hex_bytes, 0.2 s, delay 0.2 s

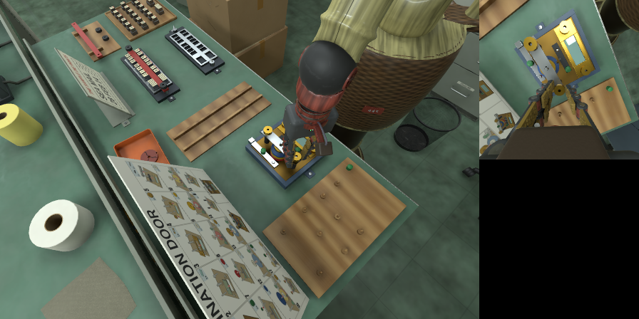R 120 542 295, 0 100 0, 98 0 20, 32. Base. Camera 635, -4 88 47, 100 4 0

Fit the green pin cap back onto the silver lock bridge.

7FA80475A7FC7FE7F4BE3800800800
